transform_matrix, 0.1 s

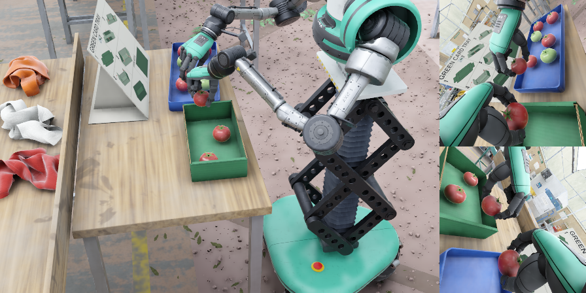R 482 -143 109, 35 0 -94, 62 75 23, 43, tips 15 17 124, 24 75 125, 7 75 125, -10 42 56, -22 41 51. L 466 -4 110, 18 -1 -98, -54 84 -10, 43, tips 15 -17 124, 23 -75 125, 7 -75 125, -10 -42 56, -22 -42 51. Base. Camera 617 1382 1003, -11 -78 -61, -99 16 -2
right matrix: -0.705 0.619 0.348 0.482 0.660 0.752 -0.001 -0.143 -0.262 0.229 -0.938 0.109; gripper: 0.043; thumb: 0.015 0.017 0.124; index: 0.024 0.075 0.125; middle: 0.007 0.075 0.125; ring: -0.010 0.042 0.056; little: -0.022 0.041 0.051
left matrix: -0.826 -0.536 0.176 0.466 -0.545 0.838 -0.007 -0.004 -0.144 -0.102 -0.984 0.110; gripper: 0.043; thumb: 0.015 -0.017 0.124; index: 0.023 -0.075 0.125; middle: 0.007 -0.075 0.125; ring: -0.010 -0.042 0.056; little: -0.022 -0.042 0.051
base: 0.000 0.000 0.000

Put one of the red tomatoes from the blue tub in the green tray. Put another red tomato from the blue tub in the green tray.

right matrix: -0.680 0.644 0.351 0.480 0.686 0.728 -0.005 -0.083 -0.259 0.237 -0.937 0.108; gripper: 0.028; thumb: 0.015 0.029 0.122; index: 0.023 0.069 0.124; middle: 0.006 0.070 0.124; ring: -0.010 0.044 0.055; little: -0.021 0.041 0.052
left matrix: -0.808 -0.566 0.165 0.448 -0.575 0.818 -0.005 0.052 -0.132 -0.099 -0.986 0.107; gripper: 0.028; thumb: 0.015 -0.028 0.122; index: 0.023 -0.070 0.124; middle: 0.006 -0.069 0.123; ring: -0.011 -0.042 0.056; little: -0.021 -0.041 0.052
